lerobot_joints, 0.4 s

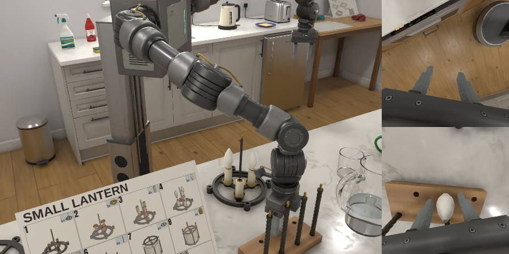R joints 79 40 -113 52 -61 11 127, 582 -490 51, 0 0 -100, 36 93 0, 51. L joints 109 40 -120 78 -76 18 -136, 589 402 271, 0 0 -100, -99 -13 0, 50. Torso joints 928. Base. Camera 582 -1282 759, -27 84 -46, 96 29 -2
{"right_j1.pos": 78.8, "right_j2.pos": 40.1, "right_j3.pos": -112.9, "right_j4.pos": 51.8, "right_j5.pos": -60.8, "right_j6.pos": 10.9, "right_j7.pos": 127.4, "right_grip.pos": 46, "left_j1.pos": 109.0, "left_j2.pos": 39.5, "left_j3.pos": -120.1, "left_j4.pos": 78.2, "left_j5.pos": -75.8, "left_j6.pos": 17.8, "left_j7.pos": -135.8, "left_grip.pos": 45, "t1.pos": 928.0, "forward.pos": 0.0, "left.pos": 0.0, "turn_left.pos": 0.0}

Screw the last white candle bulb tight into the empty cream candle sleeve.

{"right_j1.pos": 78.8, "right_j2.pos": 40.0, "right_j3.pos": -112.9, "right_j4.pos": 51.7, "right_j5.pos": -60.8, "right_j6.pos": 11.0, "right_j7.pos": 127.4, "right_grip.pos": 10, "left_j1.pos": 108.9, "left_j2.pos": 39.5, "left_j3.pos": -120.1, "left_j4.pos": 78.1, "left_j5.pos": -75.8, "left_j6.pos": 17.8, "left_j7.pos": -135.8, "left_grip.pos": 45, "t1.pos": 928.0, "forward.pos": 0.0, "left.pos": 0.0, "turn_left.pos": 0.0}
